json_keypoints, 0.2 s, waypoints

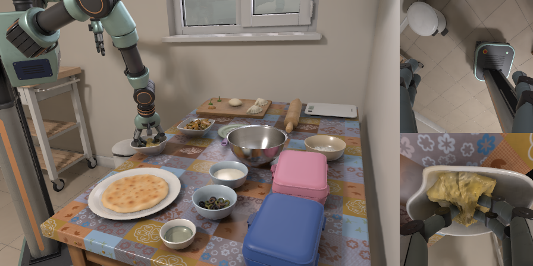R 388 -296 39, 3 36 -93, -100 10 0, 18, tips 0 -17 144, 12 21 146, -12 15 146. L 314 326 320, 0 0 -100, 0 -100 0, 126, tips 0 75 145, 12 -74 147, -12 -74 147. Camera 211 -1360 508, 31 87 -39, 93 -36 -6
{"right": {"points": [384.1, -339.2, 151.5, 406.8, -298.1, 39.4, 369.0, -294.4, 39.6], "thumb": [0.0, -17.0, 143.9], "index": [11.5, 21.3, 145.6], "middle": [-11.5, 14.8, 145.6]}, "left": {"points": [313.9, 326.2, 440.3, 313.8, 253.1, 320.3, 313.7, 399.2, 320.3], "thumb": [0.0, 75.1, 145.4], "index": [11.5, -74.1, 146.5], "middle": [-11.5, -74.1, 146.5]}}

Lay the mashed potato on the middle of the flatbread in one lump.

{"right": {"points": [385.0, -339.2, 153.3, 399.6, -297.3, 41.3, 377.9, -295.2, 41.4], "thumb": [0.0, -9.7, 141.8], "index": [11.5, 13.8, 144.5], "middle": [-11.5, 8.4, 143.5]}, "left": {"points": [313.9, 326.2, 440.2, 313.9, 253.2, 320.2, 313.8, 399.3, 320.2]}}
